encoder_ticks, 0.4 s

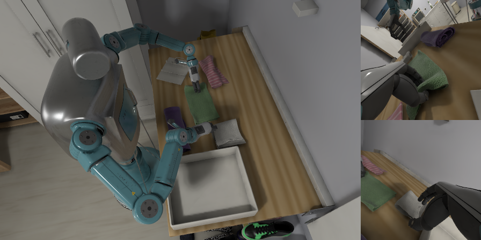R joints 65 46 -77 123 32 -56 69, 470 -68 933, 7 31 -95, 93 32 17, 51, tips 15 14 124, 21 79 125, 4 80 125. L joints 38 60 -51 83 113 -55 -85, 444 312 796, 8 -13 -99, -19 97 -14, 22, tips 16 -33 121, 21 -69 124, 4 -72 124. Torso joints 309. Base. Camera 458 -627 1915, -8 54 -84, 99 -1 -11
2789,2568,1176,3449,2410,1409,2834,51,15,14,124,21,79,125,4,80,125,2482,2735,1463,2992,3338,1421,1081,22,16,-33,121,21,-69,124,4,-72,124,309,0,0,2048

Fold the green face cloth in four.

2789,2567,1176,3448,2410,1409,2833,50,15,14,124,21,79,125,4,80,125,2476,2725,1471,2979,3353,1419,1062,35,15,-21,124,21,-72,125,4,-72,125,309,0,0,2048
